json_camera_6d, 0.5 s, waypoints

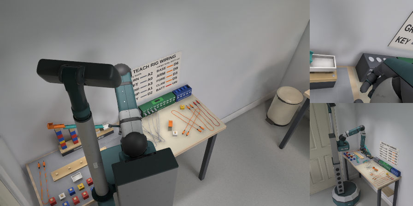R -220 178 1750, -28 68 68, 12 -68 72, 7, tips 17 30 106, 18 63 108, 6 43 74. Base. Camera 1449, 1 -70 -71
{"arm": {"position": [-0.220, 0.178, 1.750], "rotation": [-0.951, -0.289, -0.107, 0.124, -0.679, 0.723], "gripper": 0.007, "thumb": [0.017, 0.030, 0.106], "index": [0.018, 0.063, 0.108], "middle": [0.006, 0.043, 0.074]}, "base": [0.000, 0.000, 0.000]}

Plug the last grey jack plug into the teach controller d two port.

{"arm": {"position": [-0.288, 0.236, 1.755], "rotation": [-0.950, -0.192, -0.245, -0.035, -0.716, 0.697], "gripper": 0.007, "thumb": [0.017, 0.032, 0.107], "index": [0.018, 0.062, 0.108], "middle": [0.006, 0.043, 0.075]}, "base": [0.000, 0.000, 0.000]}
